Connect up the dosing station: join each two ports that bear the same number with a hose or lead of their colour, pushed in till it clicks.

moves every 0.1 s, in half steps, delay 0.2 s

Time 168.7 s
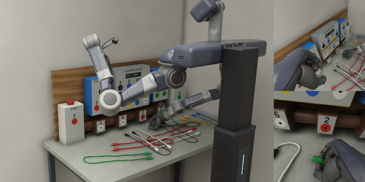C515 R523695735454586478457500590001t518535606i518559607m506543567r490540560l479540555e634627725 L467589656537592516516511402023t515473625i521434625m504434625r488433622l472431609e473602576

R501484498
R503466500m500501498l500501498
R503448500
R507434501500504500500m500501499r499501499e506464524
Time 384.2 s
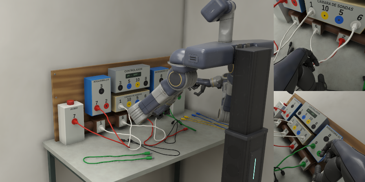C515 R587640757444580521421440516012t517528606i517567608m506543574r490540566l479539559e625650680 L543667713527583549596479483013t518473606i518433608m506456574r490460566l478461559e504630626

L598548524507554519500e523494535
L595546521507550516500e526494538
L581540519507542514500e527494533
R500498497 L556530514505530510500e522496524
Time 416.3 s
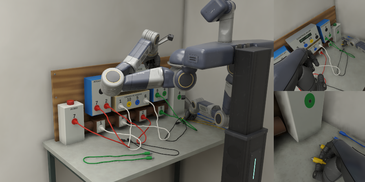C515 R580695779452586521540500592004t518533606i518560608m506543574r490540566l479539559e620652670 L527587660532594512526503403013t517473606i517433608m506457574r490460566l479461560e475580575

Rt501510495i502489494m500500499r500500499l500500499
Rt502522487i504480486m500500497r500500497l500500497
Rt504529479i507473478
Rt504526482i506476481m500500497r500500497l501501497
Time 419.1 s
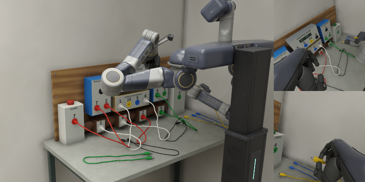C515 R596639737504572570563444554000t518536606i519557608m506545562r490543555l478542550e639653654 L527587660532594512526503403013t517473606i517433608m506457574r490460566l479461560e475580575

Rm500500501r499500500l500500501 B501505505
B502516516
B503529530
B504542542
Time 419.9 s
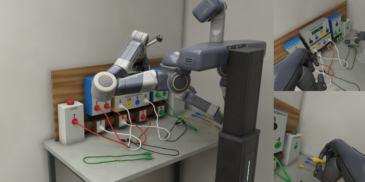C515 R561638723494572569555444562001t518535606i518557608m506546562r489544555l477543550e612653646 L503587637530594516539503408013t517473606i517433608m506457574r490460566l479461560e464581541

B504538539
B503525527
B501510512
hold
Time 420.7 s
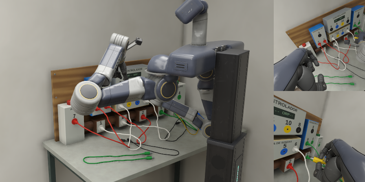C515 R529639706484572567546445570001t518535606i518557608m506545563r489544556l478542551e593653637 L485587612527594520552503415013t517473606i517433608m506457574r490460566l479461560e459580515

hold
hold
hold
R492506509495504503500
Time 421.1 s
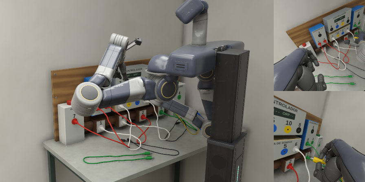C515 R528638704484572568545444570001t518535606i518557608m506545563r489544556l478542551e593653637 L484587610528594521552503415013t517473606i517433608m506457574r490460566l479461560e459580515

R477516517490512505500
R454528532482522508500
R434540543476528513500
R423546553472530518500t501515492i503485491
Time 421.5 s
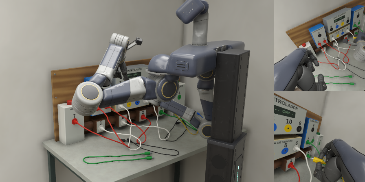C515 R524641707486575565551449569001t518535606i518557608m506545563r489544556l478542551e582653640 L484587611527594520552503415013t517473606i517433608m506457574r490460566l479461560e459580515

R422548557472532518500t502518489i504483488
R431542556479526516500t503521487i505480486
R443532554487516512500t503523484i505478483
R456524549492506506500t504526482i506476481
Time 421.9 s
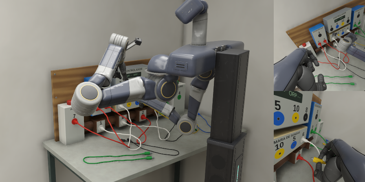C515 R507652718490585552572470563001t517535606i519557608m506545563r489544556l478542551e557648647 L484587611527594520552503415013t517473606i517433608m506457574r490460566l479461560e459580515

R466516542497502503500t505528479i507474478
R477510530
R486506520t504526481i506475479
Rt503522485i505478483m500501499r500500498l500501499
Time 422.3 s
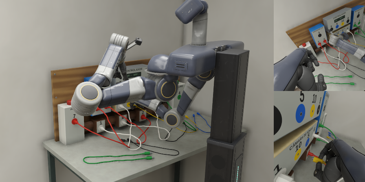C515 R498657728489587548576476560000t518536606i518557608m506545563r489544556l478542551e548643652 L484587610527594520552503415013t517473606i517433608m506457574r490460566l479461560e459580515

Rt502518489i504481487m500501498r500501498l500501498
R503498500t501514492i503485490r500501498
Rt501512493i503486491
Rt501513493m500500501r500500501l501500501
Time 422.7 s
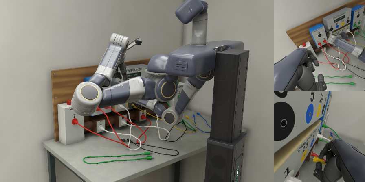C515 R496657730489587548576476560001t518536606i519557608m506546561r490544555l478543549e547643652 L484587610527594520552503415013t517473606i517433608m506457574r490460566l479461560e459580515

hold
hold
R504500501
hold
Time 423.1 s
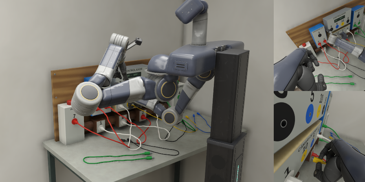C515 R496657730489587548576476560001t517535606i519557608m506546562r490544555l478543550e547643652 L484587610527594520552503415013t517473606i517433608m506457574r490460566l479461560e459580515

hold
hold
R497498503501506498500
R494498508501512496500
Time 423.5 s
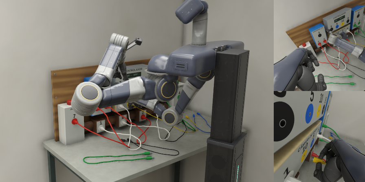C515 R496657730489587548576476560001t517535606i519557608m506546562r490544556l478543550e547643652 L484587610527594520552503415013t517473606i517433608m506457574r490460566l479461560e459580515

R491498508501514496500
R491500508503514497500
R495498506
R499498507
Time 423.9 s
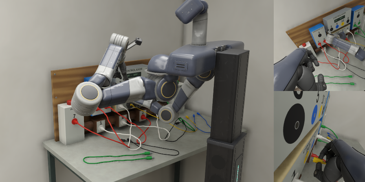C515 R494658732496586550581473553001t517535606i519557608m506546562r490544556l478543550e541639654 L484587611527594520552503415013t517473606i517433608m506457574r490460566l479461560e459580515

R499498507
R498498506
R498498506500502500500
R499500504
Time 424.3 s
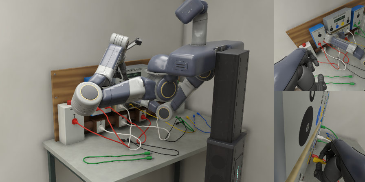C515 R493657733497586550581473552001t517535606i519557608m506546562r490544556l478543550e540638655 L484587610527594520552503415013t517473606i517433608m506457574r490460566l479461560e459580515

R499500504500500500500
R498498506t503515492i503486491m500499501r500499500l500499501
R496498507t504518489i504483489
R496500507t504521487i504481487
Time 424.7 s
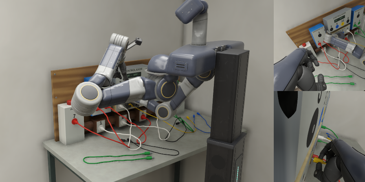C515 R493657734497586551581472551001t517535606i519556607m506546562r490544556l478542550e539637656 L484587610527594520552503415013t517473606i517433608m506457574r490460566l479461560e459580515

Rt505524484i505479484
R499500507t505526482i506477482
Rt506528479i506475479
hold
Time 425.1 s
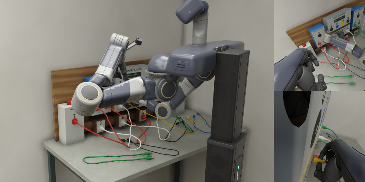C515 R492657735497586551581472551000t516535605i519557607m506545563r490543556l478542551e538636656 L484587610527594520552503415013t517473606i517433608m506457574r490460566l479461560e459580515

hold
R498498509500502500500
R494498510502504501500
R491498513500504503500
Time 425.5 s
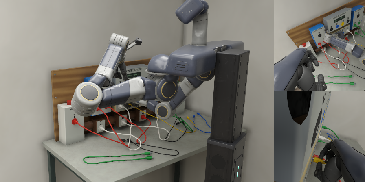C515 R492657735498586551581472551000t516536605i519557607m506545563r490543556l478542551e538636657 L484587610527594520552503415013t517473606i517433608m506457574r490460566l479461560e459580515

R490498515500504503500
R489500517502504501500
R490500515502504501500
hold
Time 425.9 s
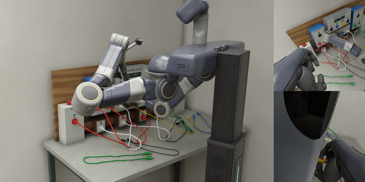C515 R491657736499586551583472548000t515537605i519558607m506545563r490543556l478542551e536634658 L484587610527594520552503415013t517473606i517433608m506457574r490460566l479461560e459580515

Rt507526481
hold
hold
R497500510t505519488i504479487
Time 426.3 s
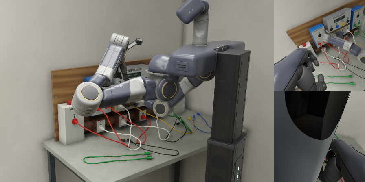C515 R491657736499585552584473547000t515537605i518558607m506545563r490543556l478542551e535633658 L484587610527594521552503415013t517473606i517433608m506457574r490460566l479461560e459580515

R499500507t501506497i501493497
R502500504t500499500i500501500
R504502501t501498500i500502500
R506502500t501496500i500503500
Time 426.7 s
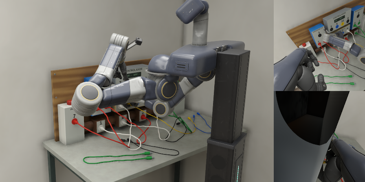C515 R491657736498585552584473547001t514536605i518559607m506545563r490543556l478542551e536634658 L484587610527594520552503415013t517473606i517433608m506457574r490460566l479461560e459580515

Rt501495500i500504500r500500501
Rt502492501i499507500m500499505r500499502l500499501
R505496497t502495501i499505500m500498507r500498506l501498505
R511488491m500498508r500499504l501499504
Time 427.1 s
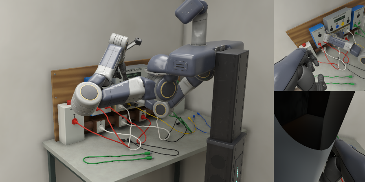C515 R491657736499586552584473547009t515530605i518564607m506544564r490543557l478541551e536634658 L484587611528594520552503415013t517473606i517433608m506457574r490460566l479461560e459580515

R517480480m500500506r500497504l501499506
R534466460m500501504r500498504
R551454441m500501503l501499504
R565452421l500500502e541536459
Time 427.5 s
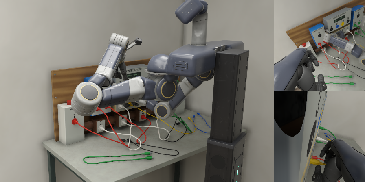C515 R495653731498586552584473547013t517527606i517566607m506543572r490539563l478540558e539637655 L484587611528594520552503415013t517473606i517433608m506457574r490460566l479461560e459580515

R571456414r500501501l500500501e538534440
R561466429r500501501e530524444
R544476451r500501501e517512462
R524488475e506504481
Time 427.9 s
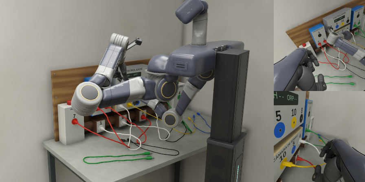C515 R508644715498586552584474548013t517527606i517567607m506544574r490540565l478539559e548645644 L484587610528594520552503415013t517473606i517433608m506457574r490460566l479461560e459580515

hold
hold
hold
B500499499
